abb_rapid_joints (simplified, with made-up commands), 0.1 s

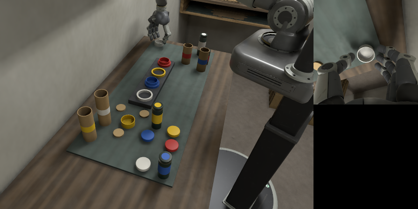R joints 1 77 -30 53 16 68 -44, 763 -176 57, 0 0 -100, 100 -7 0, 61, tips 0 -43 176, 30 40 178, 0 41 178, -30 40 178. Torso joints 912. Base. Camera -109 875 720, 47 -58 -67, -75 -67 5
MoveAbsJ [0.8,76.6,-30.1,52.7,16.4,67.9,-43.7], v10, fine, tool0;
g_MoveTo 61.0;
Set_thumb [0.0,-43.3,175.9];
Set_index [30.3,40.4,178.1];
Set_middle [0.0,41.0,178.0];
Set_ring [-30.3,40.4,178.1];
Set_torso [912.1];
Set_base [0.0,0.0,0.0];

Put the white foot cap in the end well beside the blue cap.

MoveAbsJ [1.1,77.7,-29.8,52.1,16.8,67.0,-43.3], v100, fine, tool0;
g_MoveTo 46.2;
Set_thumb [0.0,-35.7,175.8];
Set_index [30.3,34.6,178.1];
Set_middle [0.0,35.3,178.0];
Set_ring [-30.3,34.6,178.1];
